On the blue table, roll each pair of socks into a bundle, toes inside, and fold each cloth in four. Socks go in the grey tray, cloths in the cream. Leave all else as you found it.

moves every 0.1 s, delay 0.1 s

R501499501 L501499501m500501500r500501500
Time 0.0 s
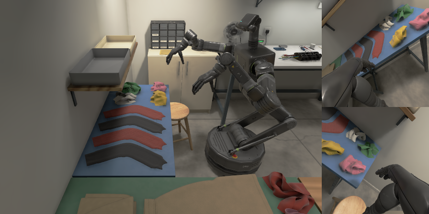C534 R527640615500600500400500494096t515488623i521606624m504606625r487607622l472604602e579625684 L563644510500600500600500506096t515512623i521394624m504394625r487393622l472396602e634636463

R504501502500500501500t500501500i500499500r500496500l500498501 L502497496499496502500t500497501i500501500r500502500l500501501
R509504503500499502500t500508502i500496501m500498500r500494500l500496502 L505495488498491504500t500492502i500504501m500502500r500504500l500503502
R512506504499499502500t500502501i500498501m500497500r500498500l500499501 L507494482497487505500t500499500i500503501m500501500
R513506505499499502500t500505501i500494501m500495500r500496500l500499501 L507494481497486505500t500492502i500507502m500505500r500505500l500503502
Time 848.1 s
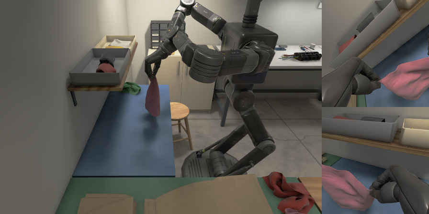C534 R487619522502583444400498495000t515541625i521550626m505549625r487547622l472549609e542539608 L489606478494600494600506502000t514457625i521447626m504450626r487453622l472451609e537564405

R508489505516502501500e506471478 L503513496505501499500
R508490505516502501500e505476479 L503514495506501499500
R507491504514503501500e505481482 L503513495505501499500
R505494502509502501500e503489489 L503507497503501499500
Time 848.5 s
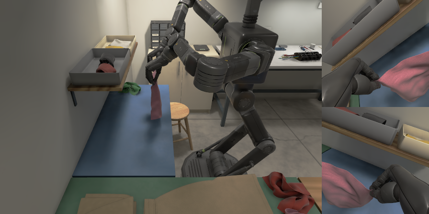C534 R490616525498594465400498498000t515541625i521550626m505549625r487547622l472549609e545527600 L490612476496600502600504500000t514457625i521447626m504450626r487453622l472451609e541569399

R503498501
hold
hold
hold
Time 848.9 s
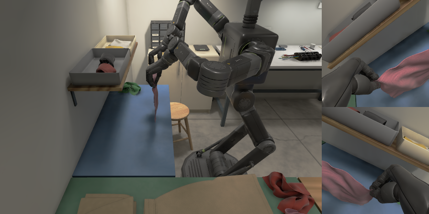C534 R491614526497596472400497500000t515541625i521550626m505549625r487547622l472549609e546524597 L491615476497600505600503500000t514457625i521447626m504450626r487453622l472451609e542571398

hold
hold
R501499501 L501498501
hold
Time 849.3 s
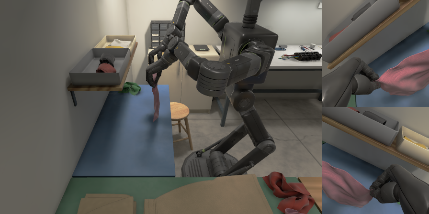C534 R491615526497596472400497500000t515541625i521550626m505549625r487547622l472549609e546524597 L491614476497600505600503500000t514457625i521447626m504450626r487453622l472451609e542571398

hold
L501499501
hold
hold
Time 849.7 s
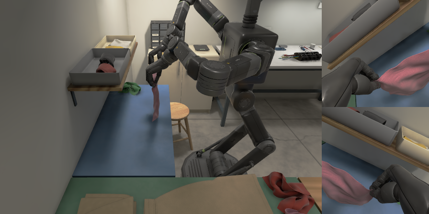C534 R491615526497596472400497500000t515541625i521550626m505549625r487547622l472549609e546524597 L491614476497600505600503500000t514457625i521447626m504450626r487453622l472451609e542571398

hold
hold
hold
hold
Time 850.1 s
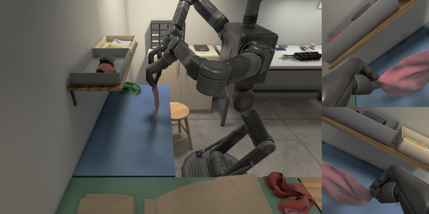C534 R491615526497596472400497500000t515541625i521550626m505549625r487547622l472549609e546524597 L491614476497600505600503500000t514457625i521447626m504450626r487453622l472451609e542571398

hold
hold
hold
hold
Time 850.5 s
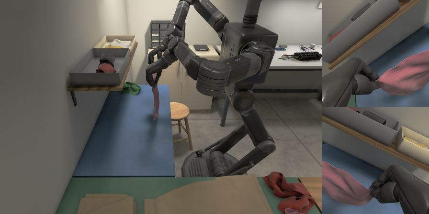C534 R491615526497596472400497500000t515541625i521550626m505549625r487547622l472549609e546524597 L491614476497600505600503500000t514457625i521447626m504450626r487453622l472451609e542571398

hold
R511502502500500499500e499507508 L510502500
R521505503500500498500e499513517 L520505500500500499500
R525507503500500498500e499516520 L525507500500500498500
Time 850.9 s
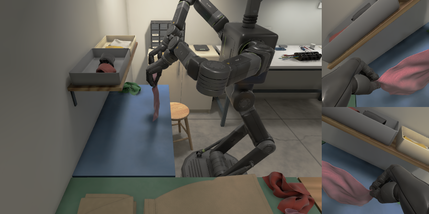C534 R492615526498596472400498500000t515541625i521550626m505549625r487547622l472549609e546525599 L492615476497600505600503500000t514457625i521447626m504450626r487453622l472451609e542571398

R523507504500500498500e499516517 L524507500500500497500
R518506503500500498500e499514513 L518506500
R513506502500500498500e498511509 L512505500500500498500
R510506501500500498500e498510507 L510506500500500497500
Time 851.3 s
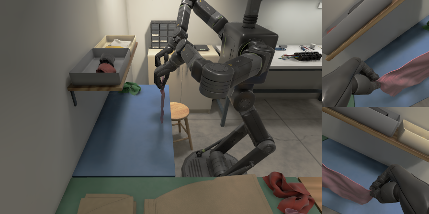C534 R501618527500596472400500500000t515541625i521550626m505549625r487547622l472549609e545531606 L501618476500600505600500500000t514457625i521447626m504450626r487453622l472451609e544572396

R510506501500500498500e498510507 L510506500500500497500
R510505502500500498500e498510507 L510506500500500498500
R509505502500500498500e498510507 L509505500500500498500
R503508501e495513504 L503507499
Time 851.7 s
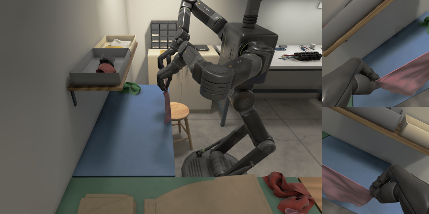C534 R505621528503596472400503500000t515541625i521550626m505549625r487547622l472549609e544536609 L505621476504600505600496500000t514457625i521447626m504450626r487453622l472451609e544573395

R497510500e493516502 L496510499500500500500
R492510500500500501500e493516502 L492510499500500502500
R490511499500500502500e492518502 L491511500
R484514499499500503500e491522502 L484514500500500503500
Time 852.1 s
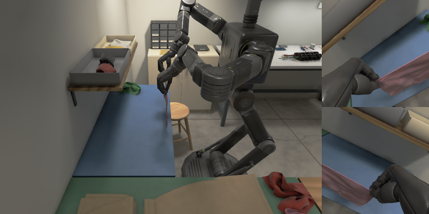C534 R505625528504596473400504500000t515541625i521550626m505549625r487547622l472549609e542542610 L504625475504600505600496500000t514457625i521447626m504450626r487453622l472451609e545575395

R478518499499500504500e489522498 L477517499500500504500
R476520499500500505500e488521495 L476519499500500505500
R477520499500500505500e489520494 L478520499500500505500
R479520499500500505500 L479521499500500505500
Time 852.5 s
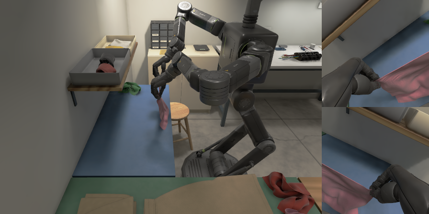C534 R497632528500596472400500500000t515541625i521550626m505549625r487547622l472549609e537551610 L497631475500600505600500500000t514457625i521447626m504450626r487453622l472451609e544580396

R479520499500500506500 L479521499500500506500
R477521499500500506500 L478522498500500506500
R475523499500500506500 L475522498500500506500
R474523499500500506500e491522491 L474522499500499506500
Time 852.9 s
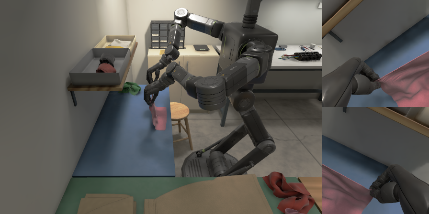C534 R485643527492596472400491499000t515541625i521550626m505549625r487547622l472549609e533561607 L485643474491599505600509499000t514457625i521447626m504450626r487453622l472451609e543586398

R474523499500500506500e491521489 L474523499500499506500
R475521499500500505500e493521490 L476521499500500506500e498510504
R478520499500500505500e494522491 L477520498500500505500
R478516499499501505500e495519491 L478516499501500505500
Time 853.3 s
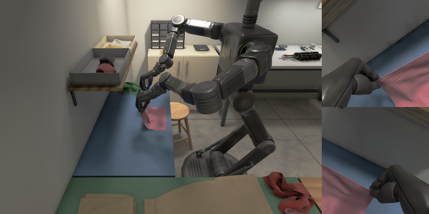C534 R473653526485595472401484499000t514541625i521550626m505549625r487547622l472549609e529570603 L473653474483598505599517500000t514458625i521447626m504450626r487453622l472451609e541592402

R480517499500501505500 L480517499500500505500
R481512499500500505500 L482512499500500505500
R485511499500500504500 L485511499500500503500
R487507500500500503500 L487507500500500503500
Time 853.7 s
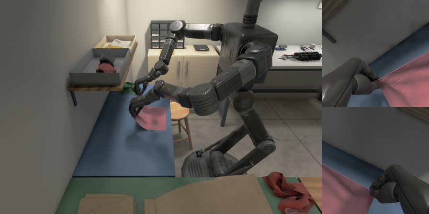C534 R463660526478594472403477499000t514541625i521550626m505549625r487547622l472549609e527578599 L463660473477597505597523500000t514458625i521447626m504450626r487453622l472451609e539596406

R488506500500500502500 L488506500500500503500
R493503500500500502500 L493504500
R499501500
hold
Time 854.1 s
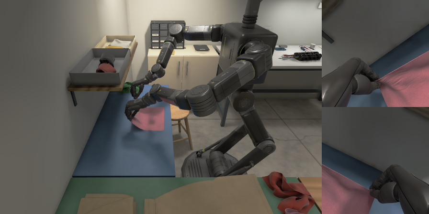C534 R458664525475593472404474499000t514541625i521550626m505549625r487547622l472549609e527582597 L458663473474596505597526500000t514458625i521447626m504450626r487453622l472451609e538599409

hold
hold
R512497500500500501500e501497503 L512496500500500502500
R523494499500500502500 L522494500
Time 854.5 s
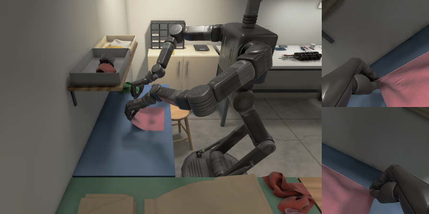C534 R458664525475593472404473499000t514541625i521550626m505549625r487547622l472549609e527583597 L458663473474596505596526500000t514458625i521447626m504450626r487453622l472451609e538599409

R528492498499501502500 L527493499500500502500
R528494499499501502500 L528494499500500502500e510500488
R529498499500500503500 L529498500500501503500e510502489
R531501499501501505500 L529501500500501505500e512505489
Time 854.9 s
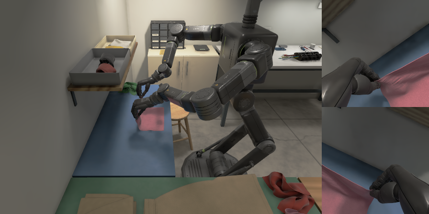C534 R469661525472592472404471500000t514541625i521550626m505549625r487547622l472549609e529583601 L468661473470595505596530500000t514458625i521447626m504450626r487453622l472451609e543599403

R532503499500501505500 L530503500500501505500
R531503500500501505500e505512505 L530502500500501505500
R530508500500500505500e504515502 L529507500500501506500
R527512500500500506500e504519500 L526512500501500506500
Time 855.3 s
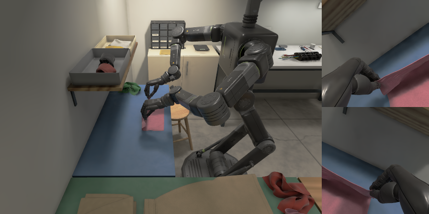C534 R480662525466590473406465501000t514541625i521550626m505549625r487547622l472549609e531587604 L479662473464593505593536498000t514458625i521447626m504450626r487453622l472451609e548602399

R524515500500500506500 L524515500501500506500
R524515500500500506500e509527501 L523515500500500506500
R521515500500500506500e512530502 L521515501500500505500
R517516500500500506500 L518516501500500505500
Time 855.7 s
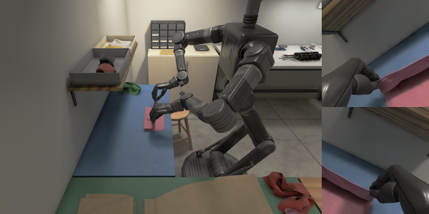C534 R492668524457586473410456501000t514541625i521550626m505549625r487547622l472549609e534597604 L491668472455589506589545498000t514458625i521448626m504450626r487453622l472451609e554609397

R515518500500500505500 L516518500500500505500
R514517500500500505500e510523498 L514517500500500505500
R512514500500500504500e512522500 L511514500500500504500
R508510501500500503500e510516501 L508510501500500503500
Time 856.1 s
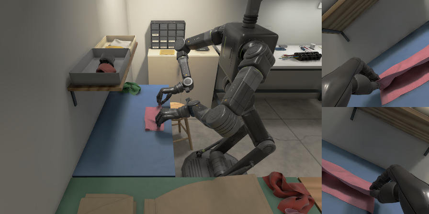C534 R498676524450582473414449501000t514541625i521550626m505549625r487547622l472549609e538608604 L497675473449586506586551498000t514458625i521448626m504450626r487453622l472451609e558615398

R506508501500500502500 L506508501500500502500
R505508501500500502500 L505508500500500502500
R503504500 L503504500
hold
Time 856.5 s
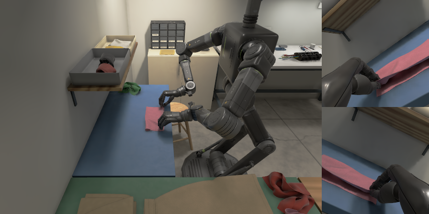C534 R501680525447581473416445502000t514541625i521550626m505549625r487547622l472549609e541613603 L500680473445584506584555498000t514458625i521448626m504450626r487453622l472451609e560619399

R501499500
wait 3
R500499501 L500499500
R499500501 L499499500
hold
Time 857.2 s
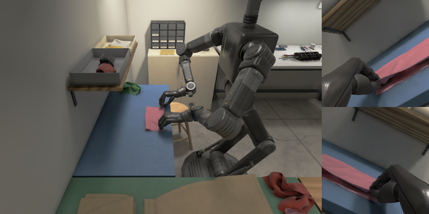C534 R501680525447580473416445501000t514541625i521550626m505549625r487547622l472549609e541614603 L500680473445583506584555498000t514458625i521448626m504450626r487453622l472451609e560619399

R500499500
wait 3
Rt502516495i499492497m500497499l500501500 Lt502485494i499511496m500504498r500499500
R500498500t501510497i500496498m500500499r500503500l500503501 L500499500t502491496i499507497m500502498r500498500l500498500
R499498500t501498499i500508501m499507500r500507500l500509501 L500498500t501502499i500497500m500494500r500490501l500492500
R499498501t501500499i500504500m500503500r500506500l500505500 Lt501500499i499500499m500497500r500495500l500495500
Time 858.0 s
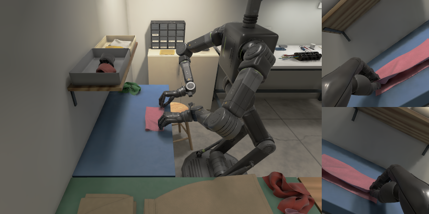C534 R501680525447580473416445501000t514540625i521550625m504550625r487549622l472551609e541614603 L500680473445583506584555498000t514459625i522448626m504450625r487451622l472450609e560619399

R500498501t501495499i500505498m500508500r500507500l500508500 L499498500t502505499i499494499m500492500r500493500l500492500
R500498500t501499500i500506499m500501501r500503500l500502500 L499497500t502503500i499497499m500497500r500498499l501497500e496497501
R500498500t501493499i500512498m500506500r500507500l500506500 Lt501509500i500491499m500493500r500493500l500494500
R499498500t500498500i500507500m500502500r500503500l500503500 L500498501t500504500i500497500m500498500r500496500
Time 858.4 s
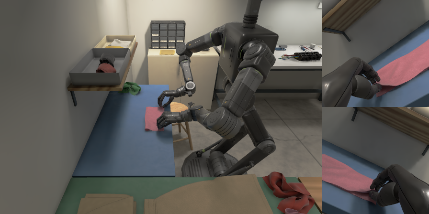C534 R501680525447580473416445501003t515537624i521553625m504557625r487556622l472558609e541613604 L499679472445583506583555498004t515462624i521444625m504443625r487444622l472442609e559618399

R500497500t500493500i500507501m500507500r500508500l500507500 L500498501t500507500i500493500m500493500r500492500l500493500
Ri500504501m500506500r500506500l500507500 L501497500l500493500
R507497500t500495500 L506497500t500504500m500495500
R513496500 L513497500
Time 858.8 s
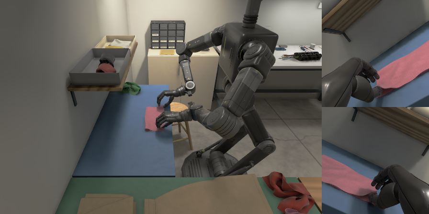C534 R501679525447580473416445501018t515530624i521564625m504563625r487564622l472566609e541613604 L500678473445583506583555498019t515470624i521436625m504437625r487436621l472434609e559618399

R516496500 L516496500
R516496500e502502501 L516496500
R516497500e501501500 L516496500
R514495500500499500500t500499500i500501500m500502500r500502500l500501500 L514495498r500499500
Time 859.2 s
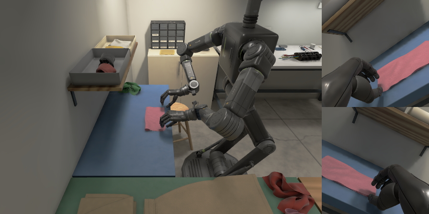C534 R507677525447580473416445501021t515529624i521565625m504565625r487565622l472567609e543614605 L506677472445583506584555498021t515471624i521435625m504435625r487435621l472432609e561618398

R505488504501495499500 L506489489504502498500
R496480508503490497500t500497500i500502500m500503500r500503500l500502500 L499483480508505495500t500501500m500499500
R492475509504487497500e502467528 L494478474510506494500
R492474509504487497500t500497500i500503500m500502500r500502500l500503500e507469529 L494478473510506494500i500499500r500499500l500499500
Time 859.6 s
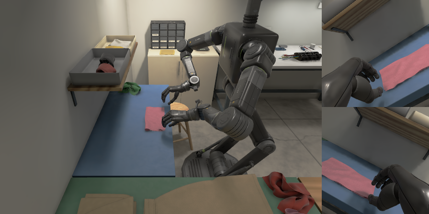C534 R508671526452582470415447491024t515527624i521566625m504567625r487567622l472569609e543609609 L508672467450585515586551498021t515471624i521435625m504435625r487434621l472432609e566612391

R493474509503488497500 L495479475509505494500
R492475508503487497500t500498500i500503500m500502500r500502500l500503500 L494479475509505494500
R491482503503486498500e507475516 L488483477510506494500
R490490497503487499500t500498500i500502500m500502500r500502500l500502500e504485509 L483489479510506494500
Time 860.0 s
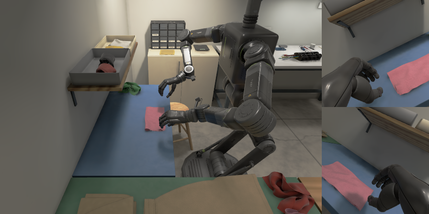C534 R505661530461586467417452472030t515525624i521570625m504569625r487570622l472572609e546595621 L505663456459586531590544498023t515472624i521434625m504434625r487434621l472432609e575597379

R488493495504486500500e501488504 L480492480510505494500
R487493494504486500500t501498500i500502500m500502500r500502500l500502500e497486501 L480493481510505494500
R488493494503486500500e495485499 L481492481510505494500
R489494495503486500500t500497500i500502500m500502500r500502500l500502500 L482492481510505494500
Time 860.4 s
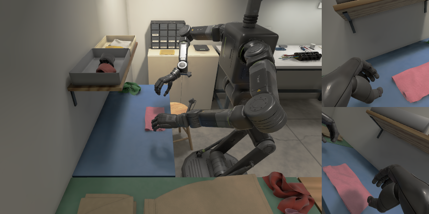C534 R500658527469588464425454453033t515523624i521572625m504571625r487572622l472574609e546588623 L497660448470583547593536497023t515472624i521434625m504434625r487433621l472432609e580590376

R489494495503487500500 L483492483510505495500
R490494495503488500500t500499500 L484494484509504495500
R490493495503488500500t500499500i500501500m500502500r500502500l501502500 L484494483508504494500
R489493495504487500500m500501500r500501500l501501500 L482493481509505494500
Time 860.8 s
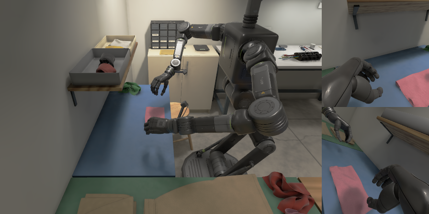C534 R496656524476590463435457437037t515521624i521573625m504573625r487573622l472575609e543583621 L490657441480578560596528495023t515472624i521434625m504434625r487433621l472432609e583593375

R489493494504486500500t500498500i500502500m500502500r500502500l500502500 L481492481510505495500
R488493494503486500500 L481491481511505495500
R491495496502490500500 L486492487508504496500
hold
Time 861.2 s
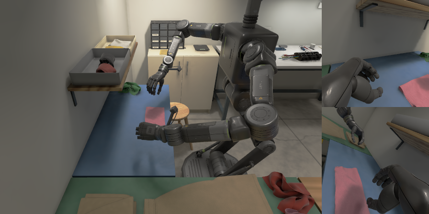C534 R492654522483592464448460424040t515519624i521575625m504575625r487575622l472577609e540579618 L483654433491570571597522492023t515472624i521434625m504434625r487433621l472432609e581601378

R501498501 L500498501
R502498502500500501500
hold
hold
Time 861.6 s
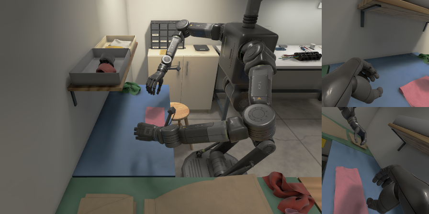C534 R491653522484592464451461422041t515519624i521575625m504575625r487575622l472577609e540579618 L482653432493568573597520491023t515472624i521434625m504434625r487433621l472432609e580601379

hold
L501499501
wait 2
R501500499500499500500
R501504493503495499500t500499500m500501500r500501500l500501500
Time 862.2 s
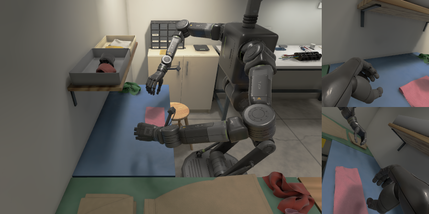C534 R491653521484592464451461422041t515519624i521575625m504575625r487575622l472577609e540579618 L482654432493568573597520491023t515472624i521434625m504434625r487433621l472432609e580601379

R501509486506491499500t500498500i500501500r500502500
R501511482507488499500m500501500l500501500 L501499501
R501511482507488499500i500502500m500501500l500502500
R501511483507488499500i500501500m500501500
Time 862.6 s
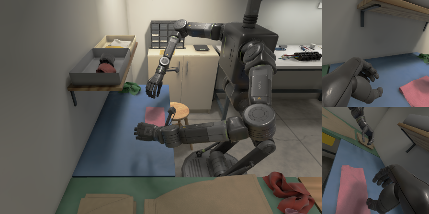C534 R491657516489595469460467414043t515518624i521576625m504576625r487577622l472578609e534577611 L482654432493568573597520491023t515472624i521434625m504434625r487433621l472432609e580601379

R502511483507488499500t500499500i500501500m500502500r500501500
R502511483507488499500i500501500
R501511483507488499500t500498500r500502500l500501500
R501511483507488499500i500501500r500501500
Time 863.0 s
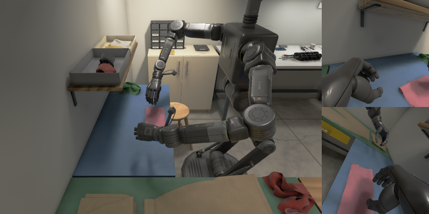C534 R491662510495597477474476406045t515517624i521577625m504577625r487578622l472580609e527576598 L482654432493568573597520491023t515472624i521434625m504434625r487433621l472432609e580601379

R502512483508489499500
R502516486508490500500e491504469
R502519488508492500500e493509471
R503521490508493500500
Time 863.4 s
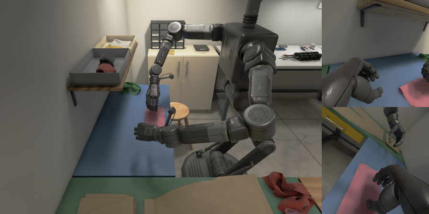C534 R492668502500599488491488401047t515515624i521578625m504578625r487579622l472581609e522577585 L482654432493568573597520491023t515472624i521434625m504434625r487433621l472432609e580601379

R503521491508493500500
R502520495505496500500e499516483
R501518499e502521496
R501512502e503518503
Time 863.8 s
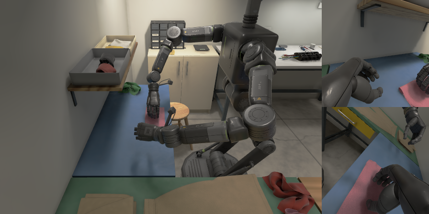C534 R493679498501600500502500400047t515515624i521578625m504578625r487579622l472581609e521583574 L482654432493568573597520491023t515472624i521434625m504434625r487433621l472432609e580601379

R501506502e502511502
R501504501
R501504500
hold
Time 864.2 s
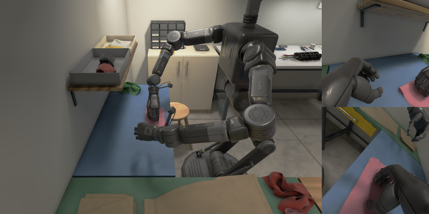C534 R493683499501600500502500400047t515515624i521578625m504578625r487579622l472581609e522588575 L482653432493568573597520491023t515472624i521434625m504434625r487433621l472432609e580601379

Ri500501500
Rt501503500i500499500r500496500l500496500
Rt501507500i500497500m500499500r500493500l500494500
Rt501512499i500495500m500498500
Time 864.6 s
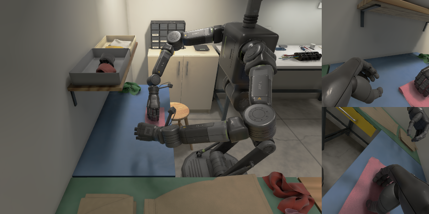C534 R492683498500600500502500400047t515515624i521577625m504577625r487578622l472580609e522588575 L482654432493568573597520491023t515472624i521434625m504434625r487433621l472432609e580601379

Rt501511499i500494500m500497500l500497500
Rt501512498i500493499m500496500r500498500l500497500
Rt500507499m500496500r500497500l501496500
Rt500502500m500497500r500496500l501495500
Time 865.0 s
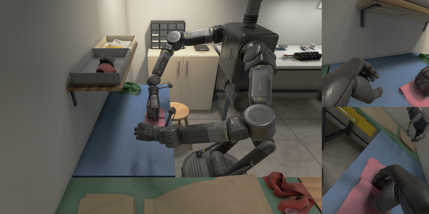C534 R492683498500600500502500400034t516525623i521573625m504575625r487572622l472575609e522589575 L482654432493568573597520491023t515472624i521434625m504434625r487433621l472432609e580601379

Rt499499501i500498500r500496500
Rt499497501m500499500r500497500l500497500
Rt499498501m500498501r500498500l500498500
Rr500498500l500498500
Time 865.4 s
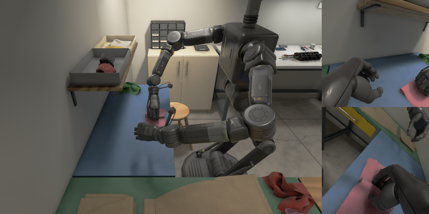C534 R492683498500600500502500400026t516529623i521569625m504571624r487567622l473569609e522589575 L482654432493568573597520491023t515472624i521434625m504434625r487433621l472432609e580601379

Rt500503500i500497500m500498500
Rt500506499i500495500m500497500r500498500l500498500
Rt500509498i500493499m500496499
Rt501508498m500496500r500498500l500498500
Rt501507498i500494499m500496500r500497500l500497500
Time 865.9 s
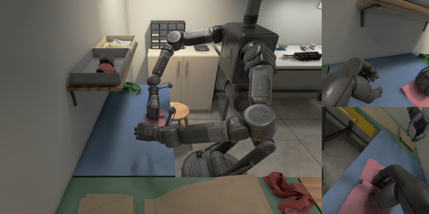C534 R492683498500600500502500400021t516532623i521566625m504568624r487565622l473567610e522589575 L482654432493568573597520491023t515472624i521434625m504434625r487433621l472432609e580601379

hold
Rt500504499i500496500m500498500r500497500l500497500
Rm500498500
Rt500503500i500497500m500498500r500498500l500498500
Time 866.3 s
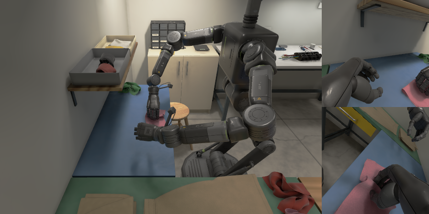C534 R492683498500600500502500400008t516539621i521560624m504563624r487562622l473564610e522589575 L482654432493568573597520491023t515472624i521434625m504434625r487433621l472432609e580601379

Rt500503499m500498500r500498500l500498500
Rt500504499i499497499m500498500r500498500
Rt500504499m500498500r500498500l500498500
Ri500497499
Rm500498500r500499500
Rr500499500l500499500
Rt501504499i500497499
Rr500499500
Rl500499500
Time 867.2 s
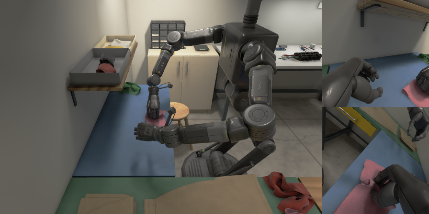C534 R492683498500600500502500400002t516542621i521558624m504560624r487557622l472559610e522589575 L482654432493568573597520491023t515472624i521434625m504434625r487433621l472432609e580601379

Ri499496500m500498500r500499500
hold
Rt500504499
Rt501506499i500496499m500498500r500499500l500499500
R501499502i500496499r500498500l500498500
R501493502t501506498i500495498
R501488501499500500500t501507498i500494498m500497499r500498500l500498500
